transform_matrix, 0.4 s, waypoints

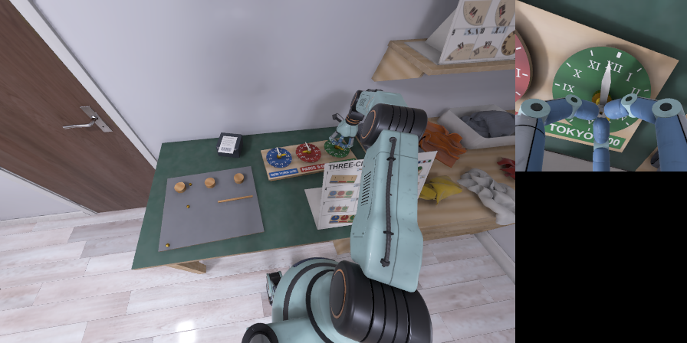R 603 -299 72, 0 0 -100, -13 -99 0, 8, tips 0 -12 132, 11 6 133, -10 6 131. Base. Head -7 56. Camera 39 201 734, 56 -7 -83, -13 -99 0
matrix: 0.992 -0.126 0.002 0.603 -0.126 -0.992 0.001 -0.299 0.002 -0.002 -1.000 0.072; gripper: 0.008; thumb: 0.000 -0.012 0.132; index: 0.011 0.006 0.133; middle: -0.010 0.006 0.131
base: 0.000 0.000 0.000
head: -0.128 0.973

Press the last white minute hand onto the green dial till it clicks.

matrix: 0.993 -0.117 0.002 0.603 -0.117 -0.993 0.001 -0.298 0.001 -0.002 -1.000 0.066; gripper: 0.000; thumb: 0.000 -0.011 0.131; index: 0.008 0.005 0.130; middle: -0.009 0.004 0.131
